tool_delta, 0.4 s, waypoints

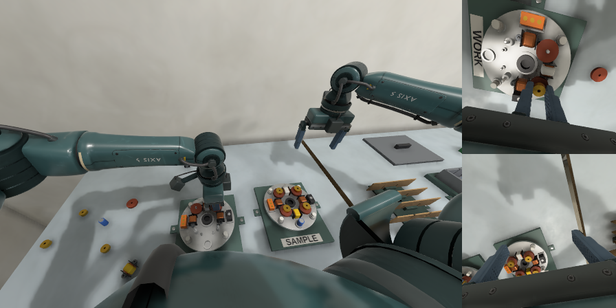R 280 324 397, -1 100 0, 100 1 -1, 110. L -45 421 242, 0 100 0, -12 0 99, 21. Base. Camera 1301, 0 68 74, 100 0 0

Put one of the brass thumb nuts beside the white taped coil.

R500500500 L500500503500500612495 B500500500
